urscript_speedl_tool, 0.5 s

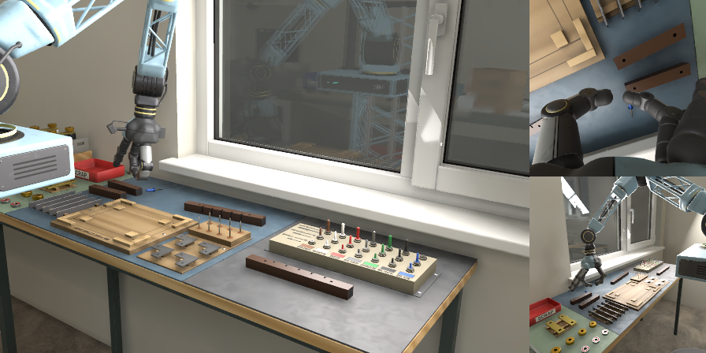R -356 448 1526, -13 99 -8, -49 1 87, 15, tips 0 -20 158, 30 124 157, 0 18 161, -30 124 157. Camera 509, 1 27 96, 100 -2 0

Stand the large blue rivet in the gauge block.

speedl(in_tool([-0.084, 0.049, 0.035, -0.09, -0.03, -0.31]), a=5)
rq_move(230)
set_thumb([0.000, 0.000, 0.000])
set_index([0.000, 0.000, 0.000])
set_middle([0.000, 0.000, 0.000])
set_ring([0.000, 0.000, 0.000])
